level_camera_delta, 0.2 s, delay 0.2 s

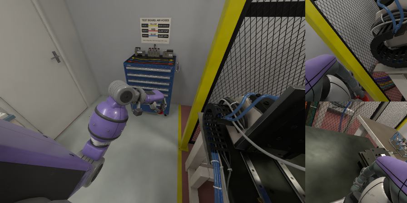R 784 364 -328, 2 100 0, 52 -1 -85, 33, tips 30 26 123, 23 71 125, 3 76 125, -10 43 55. L 34 348 366, 24 95 18, -78 30 -55, 0, tips 16 -41 123, 23 -56 125, 6 -56 125, -10 -43 56. Base. Head 26 39. Camera 1434, 0 63 78, 100 0 0

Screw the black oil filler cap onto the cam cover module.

R496499499500500501505t501498500i499504500m500502500r500500500 L498500500500500500500t500492497i499504499m500505498r500501500 B500500500
